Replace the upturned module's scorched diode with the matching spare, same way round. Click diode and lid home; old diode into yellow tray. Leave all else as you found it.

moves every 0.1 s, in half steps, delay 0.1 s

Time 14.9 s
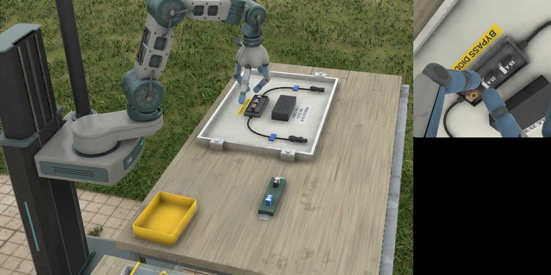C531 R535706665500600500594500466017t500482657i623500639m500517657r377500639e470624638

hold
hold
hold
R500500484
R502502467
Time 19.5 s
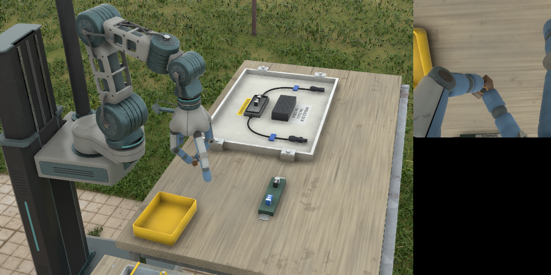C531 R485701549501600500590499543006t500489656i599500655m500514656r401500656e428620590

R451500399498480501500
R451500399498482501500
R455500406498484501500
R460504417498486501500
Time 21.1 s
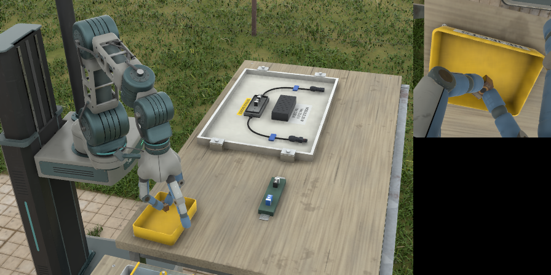C531 R469711516500600500580500560006t500489656i599500656m500514656r401500656e431621571

R500528500t500522485m500463472
R500514500t500508496m500486493
R500504500t500499500m500501500
Rt500497500m500503500
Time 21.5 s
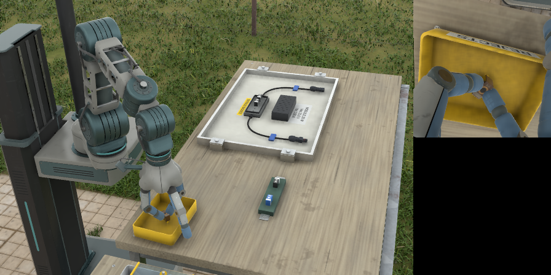C531 R469717516500600500580500560007t500488656i599500656m500515657r401500656e432621569

Rt500497499m500504499
Rm500502499
hold
Rt500497501i512500493m500501501r488500493
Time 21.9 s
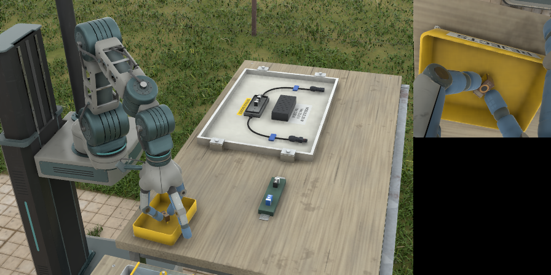C531 R469717516500600500580500560014t500485656i599500656m500518656r401500656e432621569

Rt500496502i514500491r486500491
Ri514500491m500501501r486500491
Rt500498501i513500491r487500491
Ri511500491r489500491
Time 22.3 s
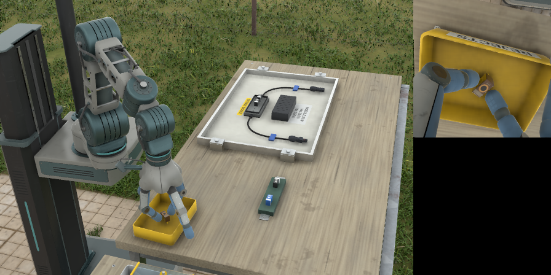C531 R469717516500600500580500560019t500481657i613500647m500519657r387500647e432621569

Rt500499500i508500493r492500493
R500498500
R500482500i503500498r497500497
R505462503
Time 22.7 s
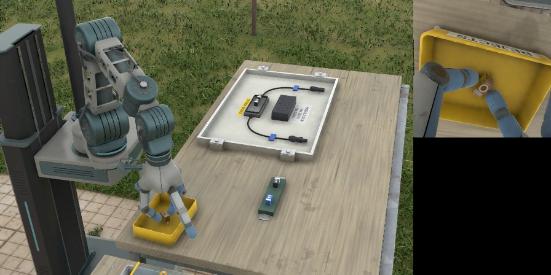C531 R469716516500600500580500560020t500480657i623500639m500519657r377500639e431621570

R523446510500506500500r499500499
R547442521500514500500
R573462533500522500500
R592486542500530500500
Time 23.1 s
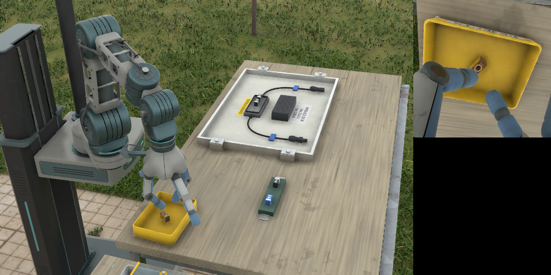C531 R476705519500600500584500554020t500480657i624500638m500519657r376500638e434620574

R601500548501536502500
R603500548500540500500
R601500548500542500500
R601500546499544498500
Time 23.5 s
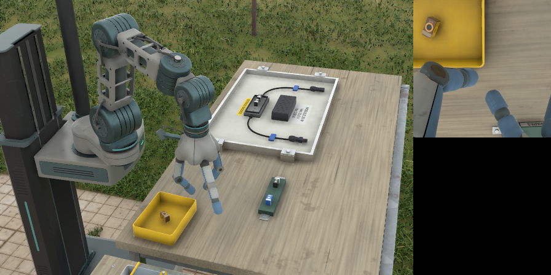C531 R497705529499600500595501530020t500480657i624500638m500519657r376500638e447622576

R603500548499546498500
R603500548499546498500
R601500546500544500500
R599502547500542500500
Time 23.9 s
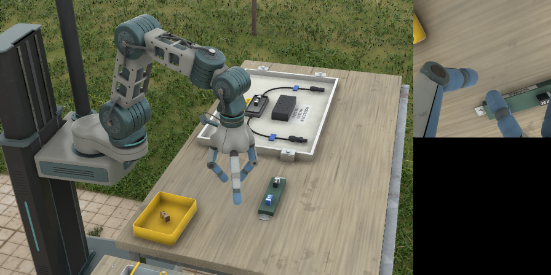C531 R518705539499600500600501497020t500480657i624500638m500519657r376500638e462625578

R594504544499538498500
R582506537499532498500
R556514527501524498500
R533522514501516498500
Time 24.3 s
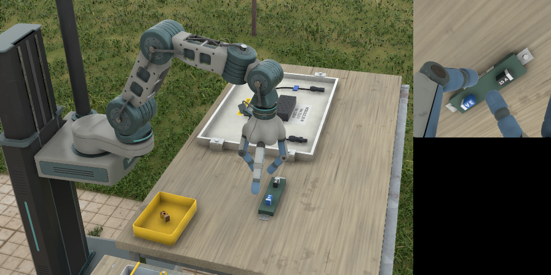C531 R537706547499600500596501471020t500480657i624500638m500519657r376500638e475630580

R514516505
R504506501
hold
hold
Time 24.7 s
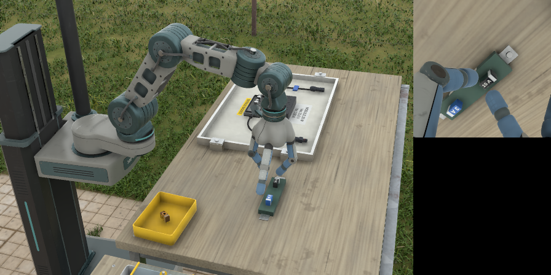C531 R540708549500600500594500466020t500480657i624500638m500519657r376500638e476631580

R509514496
R517528494
R515534496
R506530500t500505500m500495500
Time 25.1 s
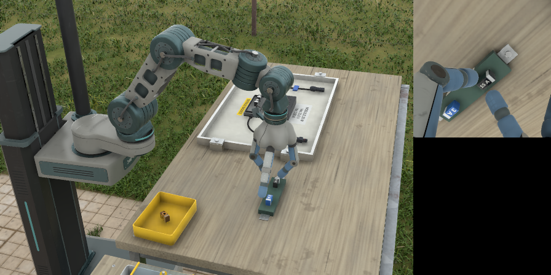C531 R542712548500600501594500467020t500480657i624500638m500519657r376500638e479633579

R500518500
R500508500t500505500m500495500
Rt500505500m500495500
Rt500505500m500499500
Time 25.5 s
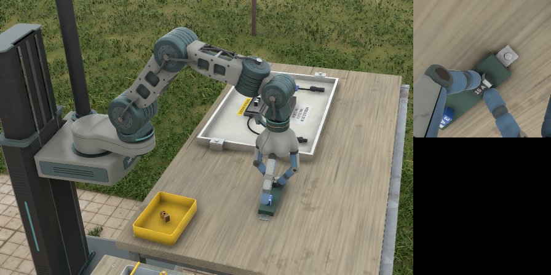C531 R542716548500600500594500467011t500485658i624500638m500515658r376500638e479633579

Rt500506496m500489494r501500501
R500502500t500518488i497500503m500471480r504500504
Rt500528478i494500505m500457463r507500506
Rt500530477i493500506m500455459r507500506
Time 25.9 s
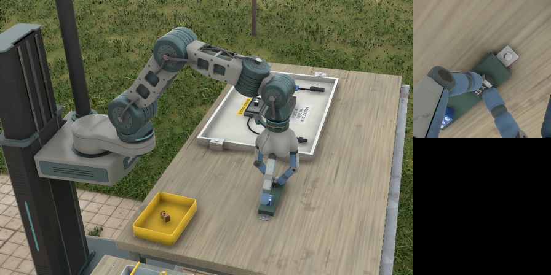C531 R542716548500600500594500467006t500488656i622500640m500513657r378500640e479633579

R500496500t500529478i493500505r507500505
R500488500t500528479i493500505r507500505
R500478500i493500505r507500505
R500470500i493500505r507500505
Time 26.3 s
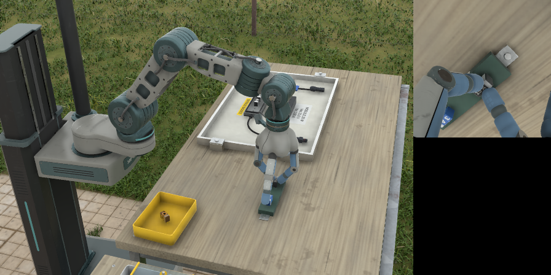C531 R542714548500600500594500467005t500489656i614500646m500513657r387500647e479633579

R499460504500494500500i493500505r507500505
R499448511500482500500i493500504r507500504
R497450528500468500500i494500504r503500502
R497462552500458500500
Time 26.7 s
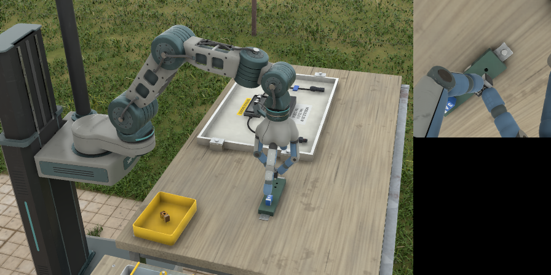C531 R542705550500600500597500475005t500489656i605500652m500513657r395500653e477631581

R496478573500452500500i496500502r502500501
R494490582499446502500i499500500r501500500
R494498580501442502500
R496500580500438500500i498500501r502500501
